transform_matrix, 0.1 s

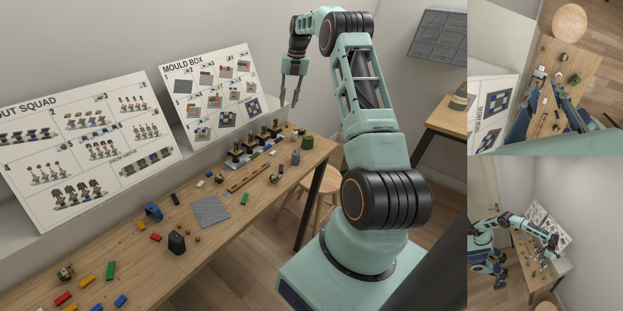R 551 -393 177, 1 1 -100, -76 -65 -2, 32. Base. Camera -35 394 635, 60 -51 -61, -64 -77 1
matrix: 0.647 -0.762 0.012 0.551 -0.762 -0.647 0.012 -0.393 -0.001 -0.017 -1.000 0.177; gripper: 0.032
base: 0.000 0.000 0.000

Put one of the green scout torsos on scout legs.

matrix: 0.372 -0.928 0.007 0.543 -0.928 -0.372 0.010 -0.408 -0.006 -0.010 -1.000 0.172
